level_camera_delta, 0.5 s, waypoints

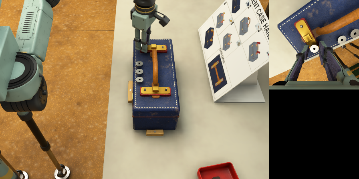R 27 676 750, 0 100 0, -49 0 -87, 30. Base. Camera 1639, -1 78 62, 100 1 0

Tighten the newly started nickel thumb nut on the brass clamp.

R501499499500450500489
